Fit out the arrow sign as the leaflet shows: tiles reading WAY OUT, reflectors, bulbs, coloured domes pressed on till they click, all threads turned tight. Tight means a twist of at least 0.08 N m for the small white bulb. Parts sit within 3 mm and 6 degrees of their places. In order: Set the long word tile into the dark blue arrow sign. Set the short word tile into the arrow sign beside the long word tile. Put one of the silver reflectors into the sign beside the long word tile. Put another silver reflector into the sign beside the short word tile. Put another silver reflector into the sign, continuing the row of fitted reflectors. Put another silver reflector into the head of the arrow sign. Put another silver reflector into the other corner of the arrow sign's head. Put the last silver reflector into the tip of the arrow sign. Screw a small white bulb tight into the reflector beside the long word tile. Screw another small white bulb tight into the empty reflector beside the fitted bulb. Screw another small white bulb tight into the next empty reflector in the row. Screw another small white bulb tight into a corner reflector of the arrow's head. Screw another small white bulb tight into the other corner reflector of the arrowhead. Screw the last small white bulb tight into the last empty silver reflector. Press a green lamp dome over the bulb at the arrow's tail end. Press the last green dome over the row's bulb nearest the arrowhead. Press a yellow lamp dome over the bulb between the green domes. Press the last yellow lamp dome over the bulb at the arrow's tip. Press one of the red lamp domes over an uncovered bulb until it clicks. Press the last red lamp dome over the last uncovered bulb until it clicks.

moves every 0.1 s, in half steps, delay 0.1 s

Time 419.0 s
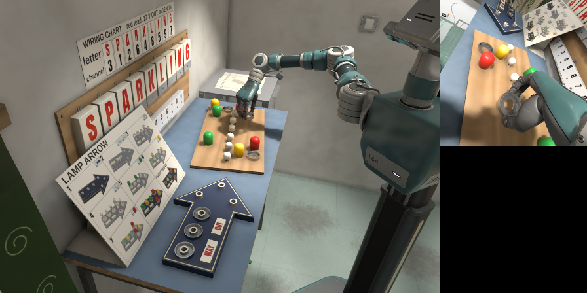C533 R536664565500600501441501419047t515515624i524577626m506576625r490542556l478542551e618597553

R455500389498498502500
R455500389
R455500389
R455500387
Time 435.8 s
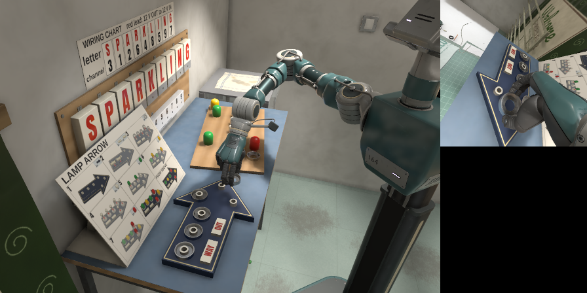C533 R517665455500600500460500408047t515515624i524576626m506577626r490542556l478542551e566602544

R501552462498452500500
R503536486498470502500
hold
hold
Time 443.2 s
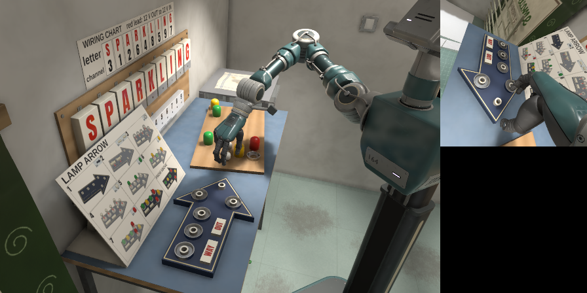C533 R514653472500600500433500425063t515508624i524585626m506586625r491540566l479539559e581583548

R484502499 B493506500
R480500503 B491508500
R476502502 B489509500
R474500502 B489509500
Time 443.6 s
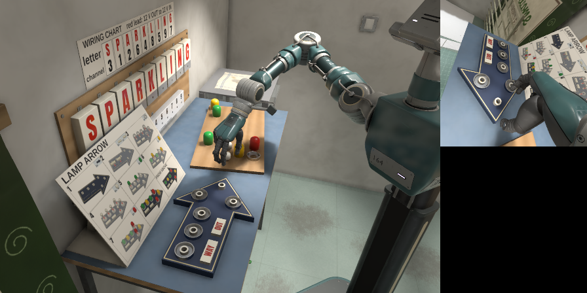C533 R514653472500600500433500425063t515508624i524585626m506586625r491540566l479539559e582585547

R476502502 B490508500
R480502503 B492507500
R484502499 B494505500
R490502497 B497503500
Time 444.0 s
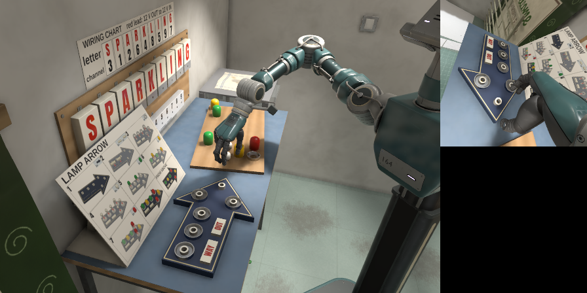C533 R514653472500600500434500425063t515508624i524585626m506586625r491540566l479539559e585587545

hold
hold
hold
hold
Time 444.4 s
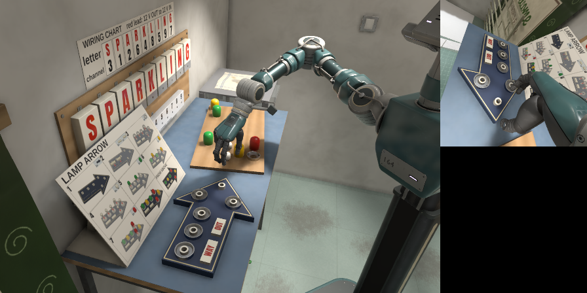C533 R514653472500600500433500425063t515508624i524585626m506586625r491540566l479539559e586588545

R502486498500508500500t500499500i500502500m500501501
R504470502500518500500
R515470521500538500500m500501500
R525482540500556498500
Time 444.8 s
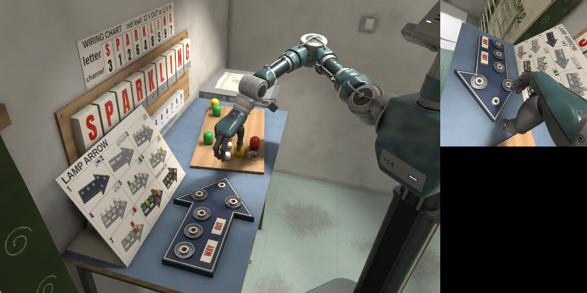C533 R514649473500600500427500432064t515508624i524587626m506587626r491540566l479539559e587586545

R538492559500564498500
R544498567500566500500e580440497
R545500571500566500500
R543502573500566498500
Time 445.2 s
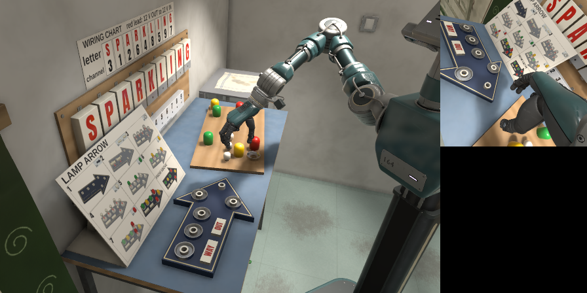C533 R522647486499600500404499472065t515507624i524587626m506587625r491540566l479539559e601573545

R543504573500566498500
R543506573500566498500
R543514571500566498500
R540528569500566498500
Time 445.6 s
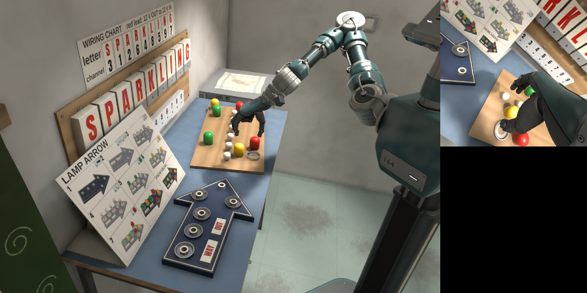C533 R532647503499600500402499520065t515507624i524587626m506587625r491540566l479539559e616567544

R532552554500566498500
R522570538500566496500
R511574517500566496500
R504566506502562498500
